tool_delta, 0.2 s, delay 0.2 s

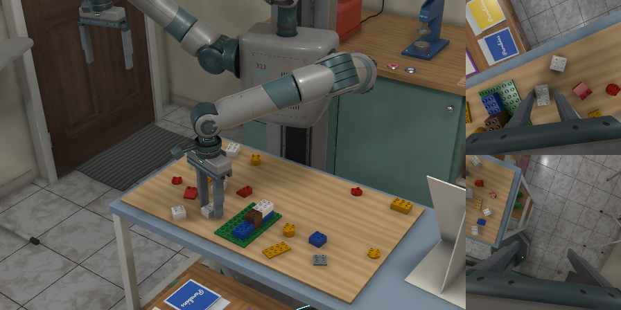R -392 739 1778, 0 100 0, -91 0 41, 128. L -86 981 1359, 0 100 0, -63 0 78, 50. Base. Camera 1009, -2 52 86, 100 3 0

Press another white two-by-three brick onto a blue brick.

R500500500500500500500 L500500500500500500468 B500500500
